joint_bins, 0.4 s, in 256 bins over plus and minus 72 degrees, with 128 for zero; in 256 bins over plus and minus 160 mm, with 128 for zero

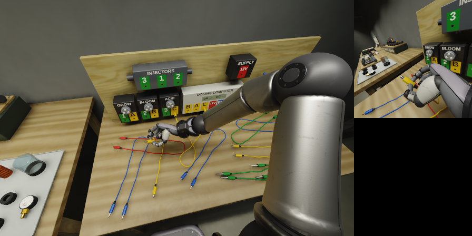R joints 136 22 12 117 -103 44 99, 422 19 155, -41 79 -46, 89 45 -2, 1, tips 15 29 90, 15 47 92, 6 38 52, -9 36 47. Torso joints 710. Base. Head -12 48. Camera 128 -18 601, 66 -14 -74, -21 -98 0

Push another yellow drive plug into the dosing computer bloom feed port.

136 142 126 141 184 120 90 0 128 128 128 128 128 128 128 128 128 128 128 128 128 128 128 128 128 128
